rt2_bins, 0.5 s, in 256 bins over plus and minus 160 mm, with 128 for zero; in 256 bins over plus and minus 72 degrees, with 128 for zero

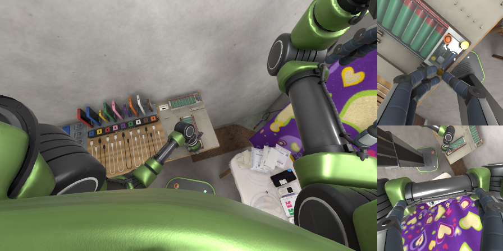R 271 -207 1622, 0 0 -100, 100 0 0, 126, tips 0 -75 146, 12 74 147, -12 74 147. L 348 39 899, 8 10 -99, -52 -84 -12, 5, tips 0 11 146, 12 -14 146, -12 -7 147. Base. Head 10 66. Camera 92 10 1814, 40 7 -91, 17 -99 0

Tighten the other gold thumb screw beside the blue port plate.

0 128 128 128 128 128 128 0 128 128 128 128 128 128 128 128 128 128 129 128 128 128 104 255 128 110 118 128 145 121 128 139 120 128 128 128 128 128
